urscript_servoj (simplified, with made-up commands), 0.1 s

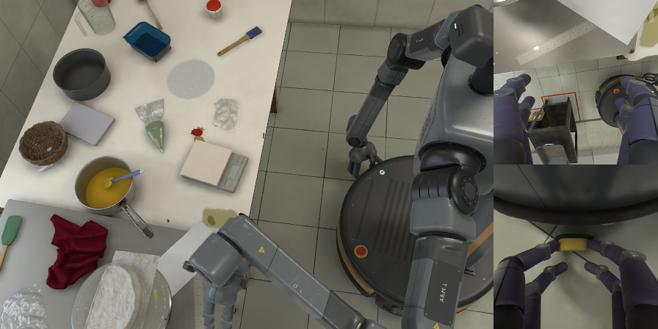R joints 29 30 -109 53 108 -31 -39, 240 -245 46, -32 31 -89, 69 72 0, 46, tips 22 -37 175, 22 29 175, -22 25 175, -22 -25 175. L joints -47 78 63 119 90 -107 110, 462 544 804, 0 0 -100, 0 -100 0, 151, tips 22 88 176, 22 -88 176, -22 -88 176, -22 88 176. Torso joints 373. Camera 230 742 1952, 24 -41 -88, -93 -34 -10
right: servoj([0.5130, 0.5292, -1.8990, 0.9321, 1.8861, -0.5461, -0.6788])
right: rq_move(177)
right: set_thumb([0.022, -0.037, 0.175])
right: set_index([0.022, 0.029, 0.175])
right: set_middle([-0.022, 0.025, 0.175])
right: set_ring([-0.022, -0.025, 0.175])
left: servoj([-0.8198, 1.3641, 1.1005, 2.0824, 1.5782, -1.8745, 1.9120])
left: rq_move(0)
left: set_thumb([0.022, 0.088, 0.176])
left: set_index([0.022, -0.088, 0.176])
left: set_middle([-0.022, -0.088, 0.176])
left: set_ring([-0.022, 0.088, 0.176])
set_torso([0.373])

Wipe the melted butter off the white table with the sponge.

right: servoj([0.5286, 0.5408, -1.9261, 0.9534, 1.8522, -0.5147, -0.6329])
right: rq_move(201)
right: set_thumb([0.022, -0.034, 0.176])
right: set_index([0.022, 0.026, 0.175])
right: set_middle([-0.022, 0.027, 0.175])
right: set_ring([-0.022, -0.027, 0.175])
